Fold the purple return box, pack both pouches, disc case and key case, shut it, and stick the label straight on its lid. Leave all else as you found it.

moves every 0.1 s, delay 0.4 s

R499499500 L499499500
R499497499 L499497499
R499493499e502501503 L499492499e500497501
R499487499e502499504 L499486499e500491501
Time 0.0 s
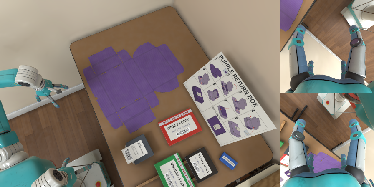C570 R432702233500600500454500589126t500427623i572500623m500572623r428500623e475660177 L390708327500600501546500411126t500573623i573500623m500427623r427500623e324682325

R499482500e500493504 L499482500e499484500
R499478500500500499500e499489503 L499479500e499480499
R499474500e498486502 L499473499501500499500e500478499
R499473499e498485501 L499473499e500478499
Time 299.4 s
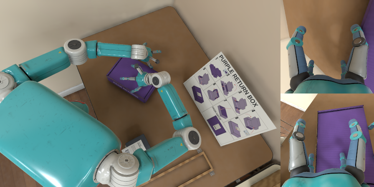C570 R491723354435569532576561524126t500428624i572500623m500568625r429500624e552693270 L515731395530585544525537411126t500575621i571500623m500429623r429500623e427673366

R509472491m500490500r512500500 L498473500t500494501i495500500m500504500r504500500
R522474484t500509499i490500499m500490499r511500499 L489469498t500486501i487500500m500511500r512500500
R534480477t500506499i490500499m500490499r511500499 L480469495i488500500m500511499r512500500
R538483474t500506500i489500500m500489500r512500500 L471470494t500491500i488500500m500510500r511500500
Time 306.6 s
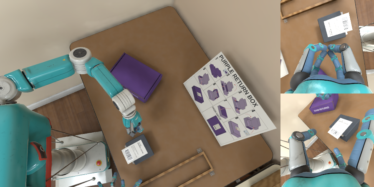C570 R479711228507545589527585455064t500457623i596500608m500534623r403500608e437694121 L496708282520588457440476424003t500509619i507500618m500493618r493500618e435673355

R495504508508514507500t500503500i499500500m500499500r501500500 L492504508488502508500
R495504509508514506500t500507498i498500501m500494498r501500501 L494502505492502506500
R495504509508515506500t500501500i501500499m500504501r499500499 L497500502496501503500
R495503508508515506500t500501501m500504501
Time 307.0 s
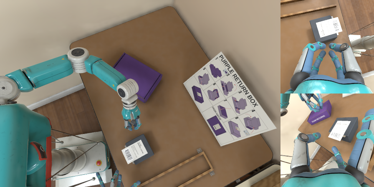C570 R477713232523536590509592461045t500469623i596500608m500527623r403500608e431700121 L492710286506578438443452434017t500515623i514500623m500485623r485500622e430680359

R496504508507514507500 L499499500
R496504508507514506500
R496503506506511505500
R497501504504507503500
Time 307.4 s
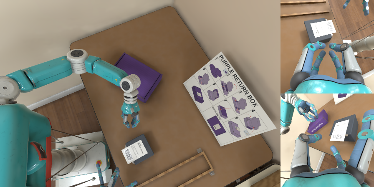C570 R476715236537529588495595471036t500473622i594500610m500522622r406500610e418716130 L490711288498570428446439442018t500516623i515500623m500485623r485500623e427684360

R498500502502504502500
R499499501
hold
hold
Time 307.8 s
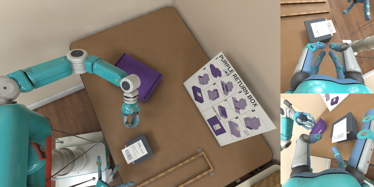C570 R474717239552524582480597485040t500473623i596500608m500526623r405500610e403729144 L489711288497569428446438442018t500516623i515500623m500485623r485500623e427684360

R500504501t500506500m500495500
R501510503
R503518505500501500500t500506500m500495500
R505525507t500503499m500497499r499500499e490505512
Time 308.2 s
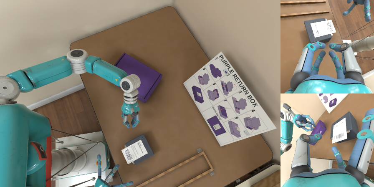C570 R474717240556523580477597488040t500473623i596500608m500526623r405500610e401731147 L489711288497570428446438442018t500516623i515500623m500485623r485500623e427684360

R507528510500501499500t500507497i497500502m500491496r501500500
R508525511t500502499i500500501m500497499r499500499
R508517511500501500500t500505498i498500502m500493498r499500499
R508509511t500507497i497500503m500490496r501500501
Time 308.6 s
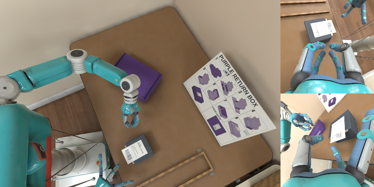C570 R475720240556523580477597488031t500478624i596500608m500523623r405500610e399731148 L489711288498570428446438442018t500516623i515500623m500485623r485500623e427684360

R507504511t500497502i501500499m500503502r497500497
R507502511
R506501508r497500497
R503500505r497500497
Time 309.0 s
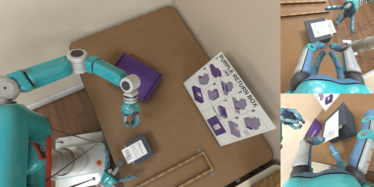C570 R478732245557523579477597488021t500483622i595500609m500517621r407500612e398733153 L489711288498570428446438442018t500516623i515500623m500485623r485500623e427684360

R501499503t500499500
R500499501
hold
Rt500505500m500496500
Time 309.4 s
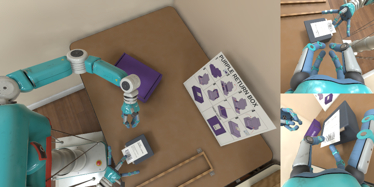C570 R482735250558523578477597489023t500481623i595500609m500518623r407500612e401734157 L489711288497570428446438442018t500516623i515500623m500485623r485500623e427684360

Rm500495500
Rt500506500m500495500
Rt500506500m500495500
Rt500505500m500495500
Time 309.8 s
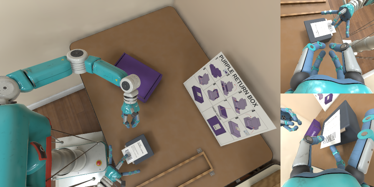C570 R482735251558523578477597489025t500480623i596500608m500519623r408500612e402734158 L489711288497570428446438442018t500516623i515500623m500485623r485500623e427684360

Rt500506500m500495500
Rt500506500m500495500
Rt500506500m500494500
Rt500505500m500494500
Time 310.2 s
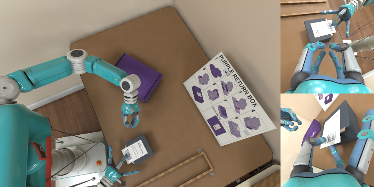C570 R482735251558523578477597489013t500487623i596500608m500514623r408500612e402734158 L489711288497570428446438442018t500516623i515500623m500485623r485500623e427684360

Rt500502499
Rt500505496i499500501m500493495
Rt500510493i496500503m500487491r499500499
Rt500512492i495500504m500484488r502500502
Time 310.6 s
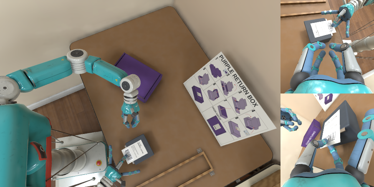C570 R482735250558523578477597489001t500494624i596500608m500508624r408500612e402734158 L489711288497570428446438442018t500516623i515500623m500485623r485500623e427684360

Rt500511493i495500504r504500503
R499497500i495500504m500484490r504500503
R500494500i495500504r504500503
R501490501i494500504r504500503
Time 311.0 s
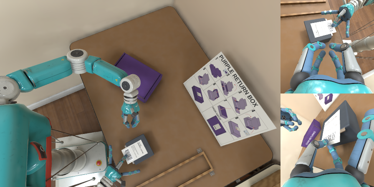C570 R482735251558523578477597489000t500496623i595500609m500507623r408500612e402734158 L490711288497570428446438442018t500516623i515500623m500485623r485500623e427684360

R501485502i494500504m500485491r503500502
R501477503i494500503
R500470503i494500503m500486491
R500467502i494500503
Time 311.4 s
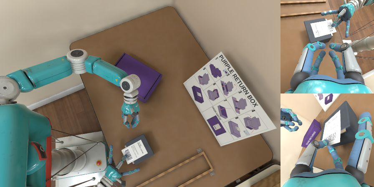C570 R483734251558523578477597489000t500496622i589500614m500505622r413500616e402734159 L490711288497570428446438442018t500516623i515500623m500485623r485500623e427684360

R500466501499500501500e514499508
R500464501497500505500
R500462501496500508500i497500502
R500466501494500511500
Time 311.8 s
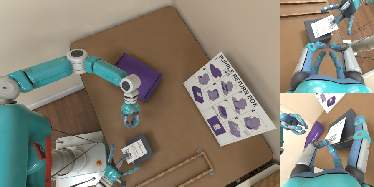C570 R483725252558523578477597489000t500496622i581500618m500505622r417500619e404734162 L490711288497570428446438442018t500516623i515500623m500485623r485500623e427684360

R500471500493500513500
R499479499495500511500
R498487500496500507500
R499493500
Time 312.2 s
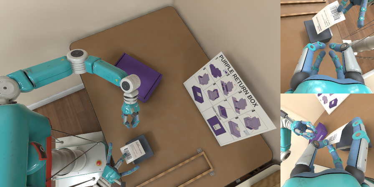C570 R484710252556530578471594485000t500496622i578500621m500505622r417500619e412733168 L490711288497570428446438442018t500516623i515500623m500485623r485500623e427684360

R499497500499500501500
hold
hold
R501498501500501502500
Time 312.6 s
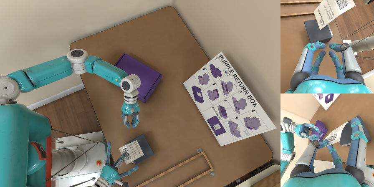C570 R484702252551543575457588479000t500496622i576500622m500505622r417500619e425729174 L490711288497570428446438442018t500516623i515500623m500485623r485500623e427684360

R502497501499502505500
R504495502497504508500
R507494504496506511500
R508494505495507514500e524484515
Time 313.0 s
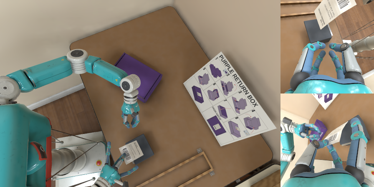C570 R484701252550545574456587477000t500496622i576500622m500505622r417500619e425728175 L490711288497570428446438442018t500516623i515500623m500485623r485500623e427684360

R508494505495507514500e528480509
R508494504495508514500e529479505
R508494504496508514500e528478505
R508493504496507514500e526477505
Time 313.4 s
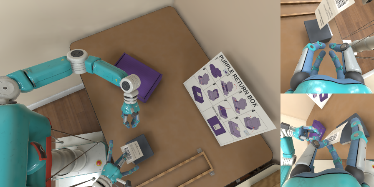C570 R486700253548553569444580477000t500496622i576500622m500505622r417500619e431725180 L490711288497570428446438442018t500516623i515500623m500485623r485500623e427684360

R509493504495507514500e525476505
R508493504495507513500e523475505
R507494504496506512500e520477504
R505495503497505509500e515482502
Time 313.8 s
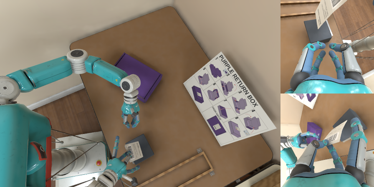C570 R490698255542568560426564480000t500496622i576500622m500505622r417500619e443716183 L490711288497570428446438442018t500516623i515500623m500485623r485500623e427684360

R503496501498503506500e510487501
R501497501499501503500
hold
hold
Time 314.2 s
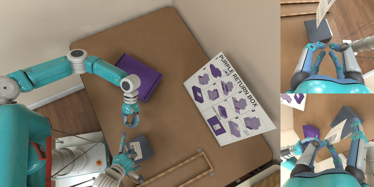C570 R493696257534578552414548484000t500496622i576500622m500505622r417500619e453706186 L490711288497570428446438442018t500516623i515500623m500485623r485500623e427684360

hold
B501500502
B505500509
B510500521
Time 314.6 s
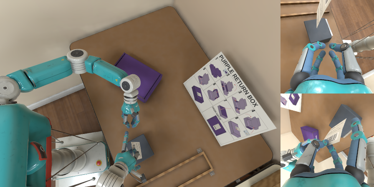C570 R494696257530582549410541486000t500496622i576500622m500505622r417500619e456702186 L490711288497570428446438442018t500516623i515500623m500485623r485500623e427684360

L500499501 B515501534
R499499501 B519502542
B524504547
B528506551
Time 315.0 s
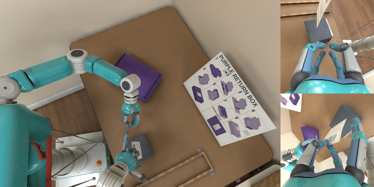C570 R495696258530582549410541486000t500496622i576500622m500505622r417500619e457702186 L490711289498570428447439442018t500516623i515500623m500485623r485500623e428684360

R500499501 L499499501 B532508553
L499499501 B535510550
B537512552
B538514556
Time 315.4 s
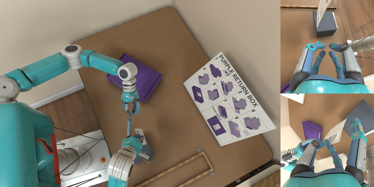C570 R500696276522582553413541473000t500496622i576500622m500505622r417500619e472702199 L491711305508570429455439435018t500516623i515500623m500485623r485500623e419684367

B538516556
B538518555
B538521553
B537523550
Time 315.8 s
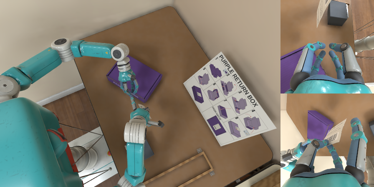C570 R505696305510582556421541455000t500496622i576500622m500505622r417500619e495702225 L489711332523570432471438427018t500516623i515500623m500485623r485500623e406684377

B536525546
B534527539
B531528532
B529530524
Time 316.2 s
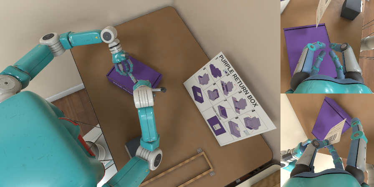C570 R504696338497582557434541437000t500496622i576500622m500505622r417500619e513702257 L483711360539570439489438422018t500516623i515500623m500485623r485500623e391684384

B524531515
B519532506
B514534496
hold
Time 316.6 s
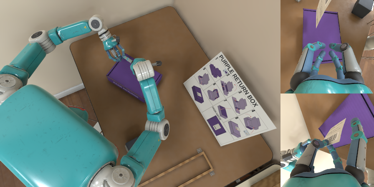C570 R498696363486582555447541426000t500496622i576500622m500505622r417500619e522702285 L472711381549570448504438421018t500516623i515500623m500485623r485500623e378684387

R500498498500501500500 L500498498
hold
hold
hold
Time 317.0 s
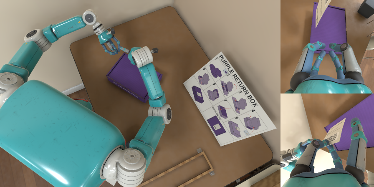C570 R494696376481582554454541421000t500496622i576500622m500505622r417500619e525702300 L467711391554570452511438422018t500516623i515500623m500485623r485500623e372684388

hold
hold
hold
R499505498e506501496 B500500500
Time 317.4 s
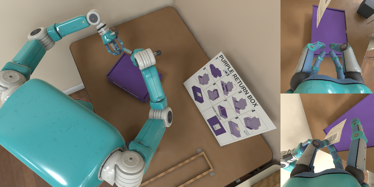C570 R498696373484582555450541424000t500496622i576500622m500505622r417500619e526702297 L472711390552570450507438422018t500516623i515500623m500485623r485500623e377684391

R499512497e512502490
R497522494e516504485
R498530494e513510481 L501499499
R499528495
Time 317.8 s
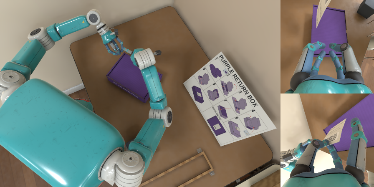C570 R498696373484582555450541424000t500496622i576500622m500505622r417500619e526702297 L472711390552570450508438422018t500516623i515500623m500485623r485500623e377684391

R497520494501500500500 L500498499
R494514490502500499500
R492511487502500498500
R491510487503500498500t500510494m500484490
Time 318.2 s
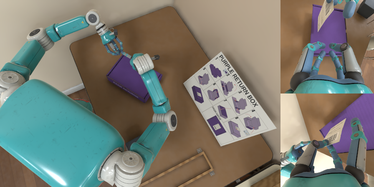C570 R497706371484582555450541424000t500496622i576500622m500505622r417500619e531704291 L471711389552570451508438422018t500516623i515500623m500485623r485500623e376684390

R491511487503500499500
R491512487503500499500
R491512488503500498500 L499498499
R492512490503500497500m500484490
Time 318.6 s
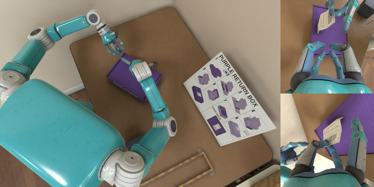C570 R495713367485581556451543425000t500497622i576500622m500506623r417500619e531710285 L472711389552570450508438422018t500516623i515500623m500485623r485500623e377684391

R494512491504500497500 L499499500
R495508492504500498500
R497505494
R498502497501500499500
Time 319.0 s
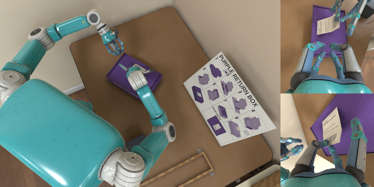C570 R491719362487579560451548427000t500497622i576500622m500506623r417500619e530715279 L472711389552570450508438422018t500516623i515500623m500485623r485500623e377684391

hold
hold
L505501495
L512506491
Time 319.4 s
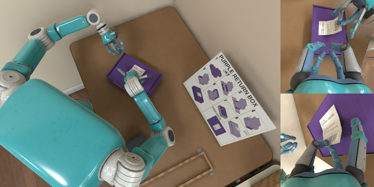C570 R490723359489576564453552429000t500497622i576500622m500506623r417500619e529718274 L472711390552570450508438422018t500516623i515500623m500485623r485500623e377684391

L521512485
L529516480
L533518477500499500500
L534519477
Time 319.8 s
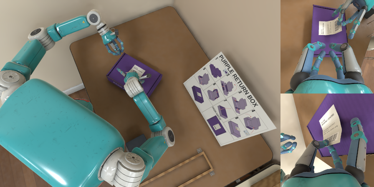C570 R489723359490576564453553429000t500497622i576500622m500506623r417500619e529718273 L473712389552570450508438422018t500516623i515500623m500485623r485500623e378684391

L532519478
L529518480
L521516485
L512514491
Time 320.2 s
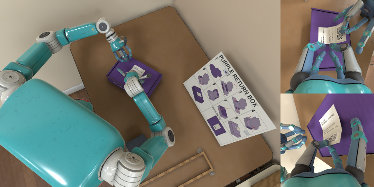C570 R489723359490576564453553429000t500497622i576500622m500506623r417500619e529718273 L485719381552569450508438422018t500516623i515500623m500485623r485500623e387688388

L506510495
L503506497
L502502498
hold
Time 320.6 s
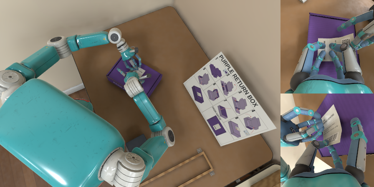C570 R489723359490576564453553429000t500497622i576500622m500506623r417500619e529718273 L497727373552569450508438422018t500516623i515500623m500485623r485500623e399691383

Lm500498501
hold
Lm500497501
L499501499
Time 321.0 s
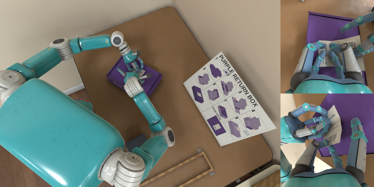C570 R489723359490576564453553429000t500497622i576500622m500506623r417500619e529718273 L499731371552569451508438422016t500516623i515500623m500486622r485500623e401692382

L499502499m500496501
L499503499m500496502
Rt500509495m500484489 L499504499m500495502
Lm500494503
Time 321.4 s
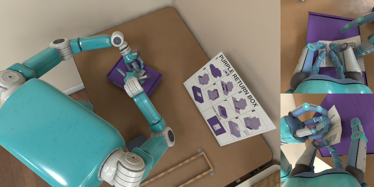C570 R489723359490576564453553429000t500497622i576500622m500506623r417500619e529718273 L499731371552570451508438422016t500516623i515500623m500486622r485500623e401692382

L499504498m500493503r499500501
Lm500491503
hold
Lm500490503
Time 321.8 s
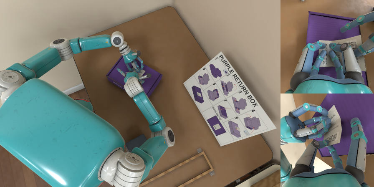C570 R489723359490576564453553429000t500497622i576500622m500506623r417500619e529718273 L499731372553570451508439421015t500516623i515500623m500488622r485500623e401692382

Lm500489504
Rt500507496m500487492 Lm500488504
Rt500502499m500496498r499500500 Lr499500500
Rt500499500m500501500 Lm500487504
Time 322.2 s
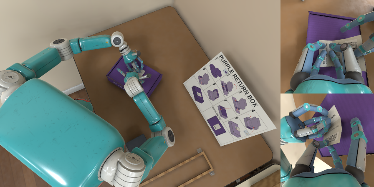C570 R489723359490576564453553429000t500497623i576500622m500506623r417500619e529718273 L499731372553570451508439421014t500516623i515500623m500488622r485500623e401692382

Rt500498500m500502500 L499505499m500486504
Rt500497500m500503500
Rt500495500m500504500r501500501 Lm500485504
R500499500t500487500i510500495m500513499r494500496
